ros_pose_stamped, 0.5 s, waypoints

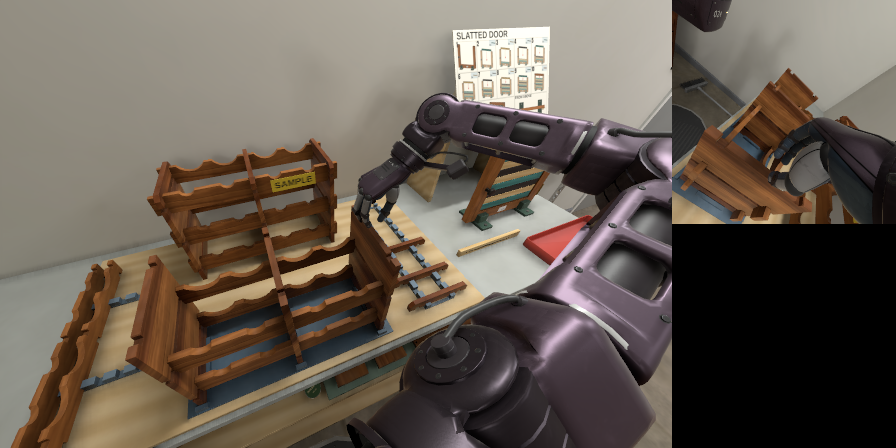R 330 -352 1109, 3 2 -100, 38 92 2, 16, tips 13 25 105, 20 53 105, 6 53 105, -9 34 55, -18 33 50. Base. Head -42 42. Camera 112 -59 1419, 55 -49 -67, -66 -75 0
pose: {position: {x: 0.3297, y: -0.3520, z: 1.1093}, orientation: {x: 0.194, y: 0.981, z: 0.010, w: 0.012}}
gripper: {position: 0.0156}
thumb: {thumb_x: 0.0127, thumb_y: 0.0253, thumb_z: 0.1045}
index: {index_x: 0.0201, index_y: 0.0534, index_z: 0.1053}
middle: {middle_x: 0.0057, middle_y: 0.0535, middle_z: 0.1053}
ring: {ring_x: -0.0085, ring_y: 0.0339, ring_z: 0.0553}
little: {little_x: -0.0180, little_y: 0.0329, little_z: 0.0498}
base: {forward: 0.0000, left: 0.0000, turn_left: 0.000}
head: {pan: -0.727, tilt: 0.734}

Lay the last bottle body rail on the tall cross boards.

pose: {position: {x: 0.3294, y: -0.3515, z: 1.2259}, orientation: {x: 0.194, y: 0.981, z: 0.010, w: 0.013}}
gripper: {position: 0.0160}
thumb: {thumb_x: 0.0130, thumb_y: 0.0254, thumb_z: 0.1046}
index: {index_x: 0.0198, index_y: 0.0536, index_z: 0.1053}
middle: {middle_x: 0.0049, middle_y: 0.0536, middle_z: 0.1050}
ring: {ring_x: -0.0087, ring_y: 0.0340, ring_z: 0.0551}
little: {little_x: -0.0177, little_y: 0.0330, little_z: 0.0497}
base: {forward: 0.0000, left: -0.0001, turn_left: 0.000}
